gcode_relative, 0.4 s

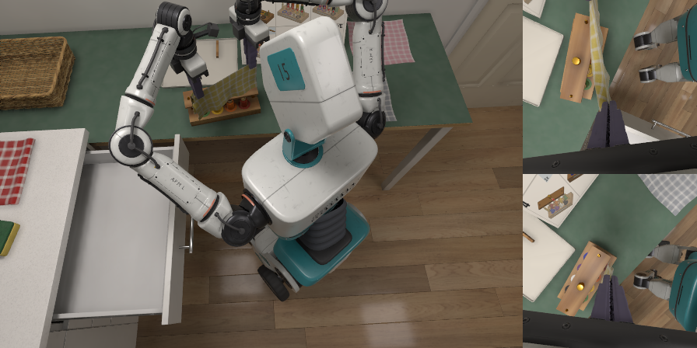R 423 -113 253, 0 0 -100, -100 7 0, 2. L 435 81 253, 0 -1 -100, -100 6 0, 2. Base. Camera -155 305 1002, 32 -24 -92, -64 -77 -2

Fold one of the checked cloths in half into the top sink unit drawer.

T1 G91 G1 X0.2 Y0.4 Z-0.1 A0.0 B0.0 C0.0 S0.0
T2 G91 G1 X-0.3 Y0.5 Z-0.2 A0.0 B0.0 C0.0 S0.5
M100 (base) 0.0 0.0 14.7
